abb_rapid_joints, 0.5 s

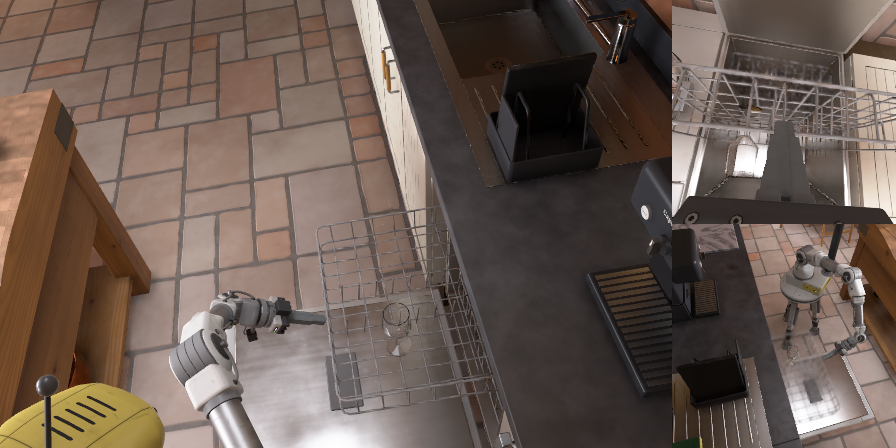R joints -70 73 -19 69 -42 61 130, 474 389 74, 63 -52 -57, 64 77 0, 0. Torso joints 75. Camera -34 -260 1386, 45 47 -76, 61 -78 -12
MoveAbsJ [-70.3,72.9,-18.7,68.7,-41.6,61.1,129.9], vmax, fine, tool0;
g_MoveTo 0.0;
Set_torso [75.2];

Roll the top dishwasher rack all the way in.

MoveAbsJ [-67.4,71.9,-20.7,72.3,-43.3,56.0,129.5], vmax, fine, tool0;
